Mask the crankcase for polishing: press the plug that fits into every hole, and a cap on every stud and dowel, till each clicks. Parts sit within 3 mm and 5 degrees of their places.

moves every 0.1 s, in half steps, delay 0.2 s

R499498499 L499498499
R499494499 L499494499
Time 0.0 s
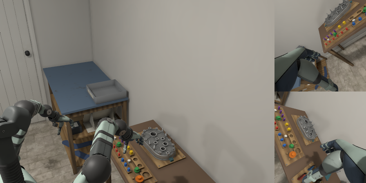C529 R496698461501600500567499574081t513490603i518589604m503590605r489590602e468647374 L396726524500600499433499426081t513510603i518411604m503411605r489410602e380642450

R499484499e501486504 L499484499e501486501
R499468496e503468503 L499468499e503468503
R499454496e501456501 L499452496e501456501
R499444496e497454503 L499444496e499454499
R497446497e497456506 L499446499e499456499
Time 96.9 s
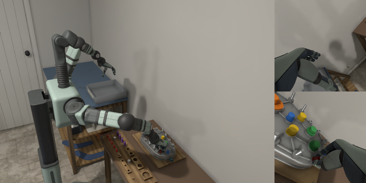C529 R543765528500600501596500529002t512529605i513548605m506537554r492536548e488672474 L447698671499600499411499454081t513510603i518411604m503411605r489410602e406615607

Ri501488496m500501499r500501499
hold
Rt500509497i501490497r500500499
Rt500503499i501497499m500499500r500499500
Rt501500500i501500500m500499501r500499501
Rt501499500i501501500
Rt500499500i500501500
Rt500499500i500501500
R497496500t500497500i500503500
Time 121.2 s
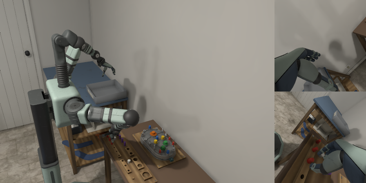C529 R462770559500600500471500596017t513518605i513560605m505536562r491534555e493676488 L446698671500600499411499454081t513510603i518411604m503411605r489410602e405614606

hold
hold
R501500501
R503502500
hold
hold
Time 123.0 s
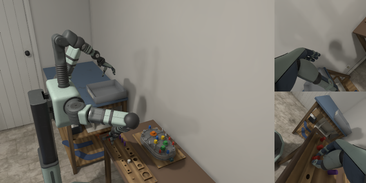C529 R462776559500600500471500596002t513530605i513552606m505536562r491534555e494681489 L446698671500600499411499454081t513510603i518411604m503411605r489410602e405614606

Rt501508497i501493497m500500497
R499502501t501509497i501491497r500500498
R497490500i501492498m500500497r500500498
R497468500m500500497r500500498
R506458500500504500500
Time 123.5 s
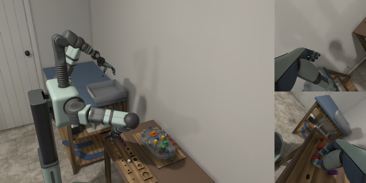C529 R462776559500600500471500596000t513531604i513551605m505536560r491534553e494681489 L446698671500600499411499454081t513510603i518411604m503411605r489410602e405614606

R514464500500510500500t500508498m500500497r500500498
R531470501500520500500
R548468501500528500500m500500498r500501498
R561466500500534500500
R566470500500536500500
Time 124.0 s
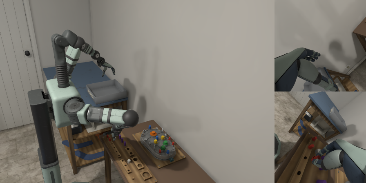C529 R467767559500600500481500598000t513531605i513551605m505537556r491534550e493674485 L446698671500600499411499454081t513510603i518411604m503411605r489410602e405614606

R568476501499536499500t501508498m500501499r500501499
R569478503499536499500
R572480503500536497500e495492486
R571482502501536499500
R571484502500536500500
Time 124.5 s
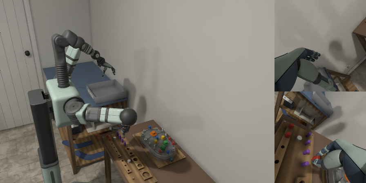C529 R485760560500600500513500599001t513531605i513551605m506538554r491536549e490668480 L446698671500600499411499454081t513510603i518411604m503411605r489410602e405614606

R571486502499534499500
R572486503499534499500
R572490503500536500500
R571494502500536500500
R569502500499536499500
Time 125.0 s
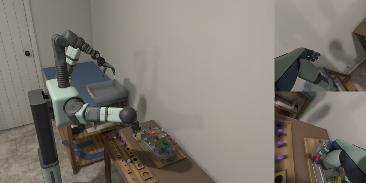C529 R505757560500600500544500590001t513531605i513551606m506538554r491536549e490666480 L446698671500600499411499454081t513510603i518411604m503411605r489410602e405615606

R559506501500532497500
R545510501501524499500
R525510501500516500500
R508512500
R500510500
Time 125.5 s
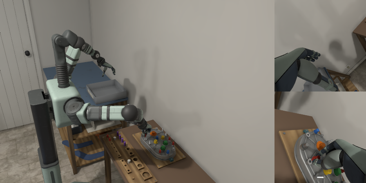C529 R521758560500600500567500575001t513531605i513551606m506538554r491536549e492667486 L446698671500600499411499454081t513510603i518411604m503411605r489410602e405615606

hold
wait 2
R497500500
R496500498
R496502496503500500500
R495502491504500499500
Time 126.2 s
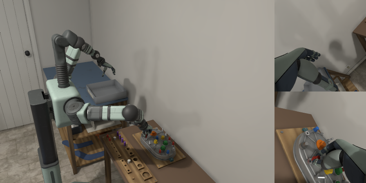C529 R521760560500600500568500573001t513531605i513551606m506538554r491536549e492668487 L446698671500600499411499454081t513510603i518411604m503411605r489410602e405615606

R494504494504500499500
R496506498
R497510500
R499512501t502508497
hold
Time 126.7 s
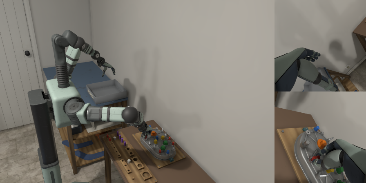C529 R521761559500600502568498573001t513531605i513551606m506538554r491536549e492669485 L446698670500600499411499454081t513510603i518411604m503411605r489410602e405615606

hold
hold
hold
hold
hold
R496498498
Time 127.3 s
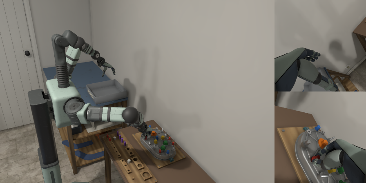C529 R521763560500600502568498573001t514531605i513551606m506538554r491536549e492670486 L446698671500600499411499454081t513510603i518411604m503411605r489410602e405615606

hold
hold
hold
R497508500t501510497i502489496r500500499e503514503
R497518500t501511497i502488496m500500499
R497522497
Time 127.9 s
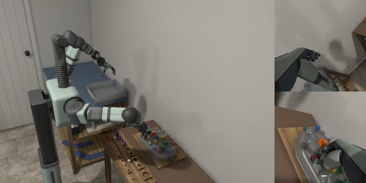C529 R520763559500600502568498573001t514531605i513551606m506538554r491536549e492670486 L446698671500600499411499454081t513510603i518411604m503411605r489410602e405615606

R496520496
R494528494
R494534494
R494534494t501512496m500500499r500501499
R496530493t501508497i501493498m499500500
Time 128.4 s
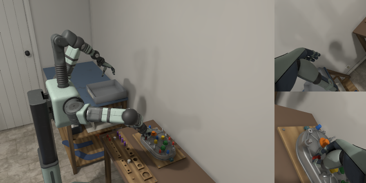C529 R521765560502600504568496573000t513531605i514550605m506538553r491536548e493673486 L445698670500600499411500454081t513510603i518411604m503411605r489410602e405614606

R496516496m500500501r500500501
R496502496
R497498497i501492498m500499502r500499502
R496494498t501510497i501491497
hold
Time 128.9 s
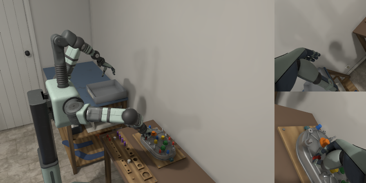C529 R521765560501600503568497573001t513531604i514551605m505538554r491536548e493672486 L446698671500600499411499454081t513510603i518411604m503411605r489410602e406615607

Rt500512496i501489496m500501499r500500499
hold
hold
Rt501508497i502491497m500500499
R499498499t500503499i500497499m500499500
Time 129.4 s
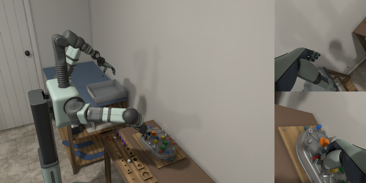C529 R521765560500600502568498573000t512532604i513551605m505538554r491536548e492672486 L446698671500600499411499454081t513510603i518411604m503411605r489410602e405615606

Rt500499500i500501500m500500501
Rm500500501r500500501
Rt500499500i500501500
R497496500t500499500
R497482500t500497500i500503500
R497468500t500492500i500507500m500500502r500499502
R492458500t500489500i500509500m500501503r500499504
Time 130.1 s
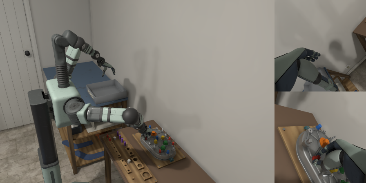C529 R521765559500600502568498573003t512530604i513554606m505537555r491536549e492671486 L446698671500600499411499454081t513510603i518411604m503411605r489410602e405615606

R479452501i499505500m500499505r500499504
R460442505i500501500m500499505r500499504
R439440509r500499503e490466496
R418456512497500500500e496472507
R404480512m500500502
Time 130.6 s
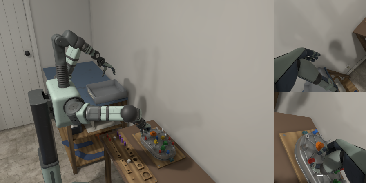C529 R516754560500600503568498573017t512519604i512561606m505537559r491534553e490664483 L446698671500600499411499454081t513510603i518411604m503411605r489410602e405615606

R395502515
R395518515
R398530515
R399536513
R401542512499500501500
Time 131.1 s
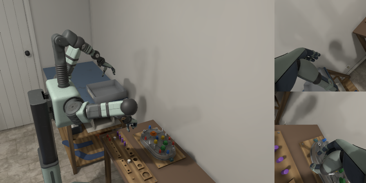C529 R492750563501600502568499573017t512519604i513561606m505536562r491533555e491659491 L446698671500600499411499454081t513510603i518411604m503411605r489410602e406614606

R404546512497500500500
R409554512e471540672
R415558512e451560672
R432552510
R452538505
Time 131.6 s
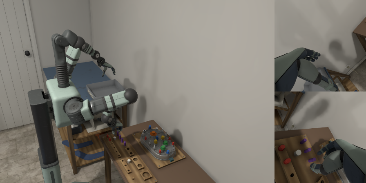C529 R468762567500600500568500574017t512519604i513561606m505536562r491533555e490664527 L446698671500600499411499454081t513510603i518411604m503411605r489410602e406614606

R475520499
hold
hold
R499500496
hold
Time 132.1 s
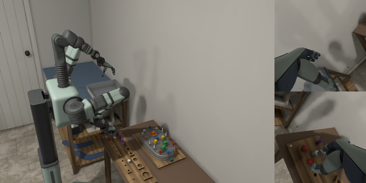C529 R457770569500600500568500574017t512519604i513561606m505536562r491533555e480674549 L446698671500600499411499454081t513510603i518411604m503411605r489410602e405615606

hold
hold
hold
hold
hold
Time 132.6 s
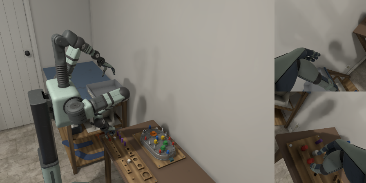C529 R457770569500600500568500573017t512519604i513561606m505536562r491533555e480675549 L446698671500600499411499454081t513510603i518411604m503411605r489410602e405615606

hold
R496514496t501504500i500496500
R493526496t501505500i500494500
R493528496i500494500
R496520496t500504500i500494500
R497510497t500504500i500494500
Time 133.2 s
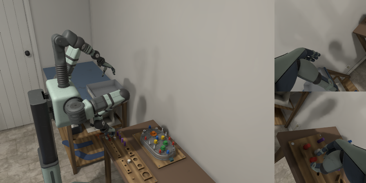C529 R457774568500600500568500573012t513522604i513557606m505536562r491533555e480677550 L446698671500600499411499454081t513510603i518411604m503411605r489410602e405615606

Ri500494500
Rt500504500i501494500
Rt500504500i501493500
R497500497t499504500i500499499
Rt500501500i501495499
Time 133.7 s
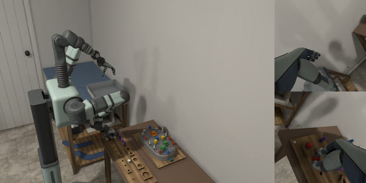C529 R457776568500600500568500573004t513527605i513550606m505536562r491533555e480680549 L446698671500600499411499454081t513510603i518411604m503411605r489410602e405615606

Rt500505498i501491497m500500499
R497496497t501507498i502488497m500500497r500500498
R497478497
R500460497i502490497m500500497r500500497
R513458502m500500497e521456464
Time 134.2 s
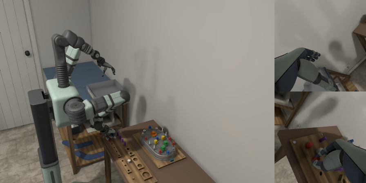C529 R457776568500600500568500573002t513528605i513548606m505537561r491533554e480680549 L446698671500600499411499454081t513510603i518411604m503411605r489410602e405615606

R534466509i501492497r500500498e547458422
R562464515m500500497r500500498e561454381
R586458520500500500500e554450363
R598458528m500500498r500501498e537458371
R600464529
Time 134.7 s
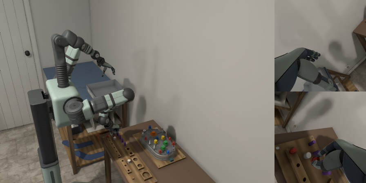C529 R467766571500600500568500573002t513527605i514547606m505537556r491534551e487669536 L446698671500600499411499454081t513510603i518411604m503411605r489410602e405615606

R600468529
R603472529
R605476529m500501499r500501499
R605480529
R605482529e503506492
